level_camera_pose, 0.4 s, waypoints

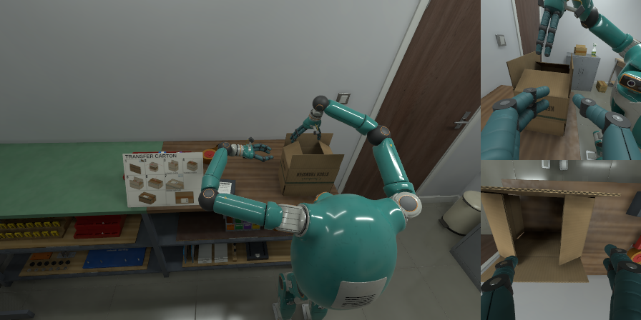R 378 773 1077, -4 98 19, -99 -2 -15, 126, tips 0 -76 145, 12 74 147, -12 74 147. L 181 821 998, 97 21 14, 15 -1 -99, 35, tips 0 27 146, 12 -25 146, -12 -26 147. Base. Camera 1135, 3 66 75, 100 -4 0
R594693519496598519401498485126t500500500i500500500m500500500 L545705499597521514515499401035t500500500i500500500m500500500 B500500500

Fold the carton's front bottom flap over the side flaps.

R605702528497599512400498492126i500499500m500499500 L560706497597520509509502400035t500501500
